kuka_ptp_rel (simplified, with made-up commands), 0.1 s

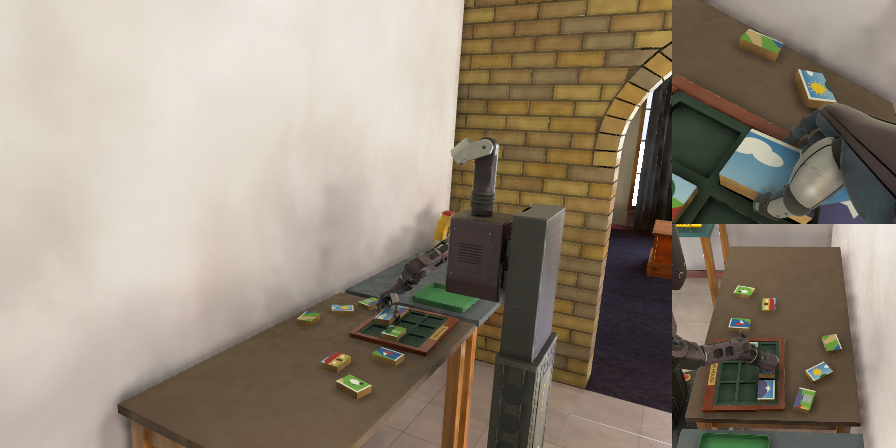R joints 64 68 -103 111 36 -29 77, 433 -213 42, -9 32 -94, 100 3 -9, 36, tips 12 5 104, 13 71 105, 5 37 53, -9 35 47, -18 35 43. Torso joints 690. Base. Camera -388 1450 767, 52 -83 -21, -84 -54 3

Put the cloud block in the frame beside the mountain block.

PTP_REL {A1 -1.66, A2 0.27, A3 1.00, A4 -0.12, A5 -2.77, A6 1.09, A7 1.68}
GRIP(21.4)
